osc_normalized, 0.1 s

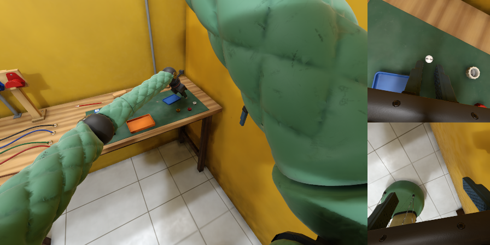R 555 -460 155, 0 0 -100, 0 -100 0, 110. L 1015 -270 37, 23 -48 -85, -90 -43 0, 20. Camera 146 -25 601, 71 -20 -67, -27 -96 0

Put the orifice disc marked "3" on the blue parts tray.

[0.000, 0.000, 0.000, 0.000, 0.000, 0.000, -1.00, 0.013, -0.030, -0.019, 0.004, 0.013, -0.028, 0.63]
